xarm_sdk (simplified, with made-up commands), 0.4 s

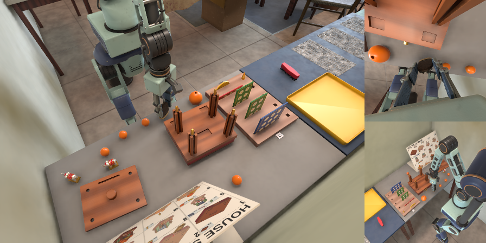R 344 -23 41, -5 -2 -100, 43 -90 0, 46. Base. Camera 804 -210 629, -50 29 -81, 54 84 -4
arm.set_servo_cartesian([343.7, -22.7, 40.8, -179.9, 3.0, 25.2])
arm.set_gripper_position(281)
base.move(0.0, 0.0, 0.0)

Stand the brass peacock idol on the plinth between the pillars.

arm.set_servo_cartesian([359.4, -5.1, 88.3, -181.8, 1.3, 16.6])
arm.set_gripper_position(223)
